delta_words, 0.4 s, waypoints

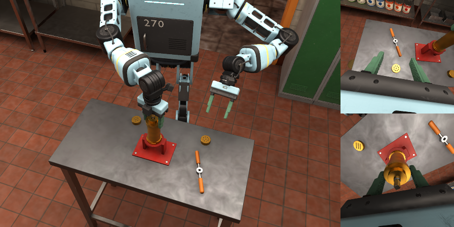R -55 935 771, 0 100 0, 82 0 -57, 61. L 204 943 823, -31 67 -68, -91 0 41, 66. Base. Camera 1140, 1 76 65, 100 -1 0

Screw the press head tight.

R right 1 cw 48 close 10 L right 0 B500500500
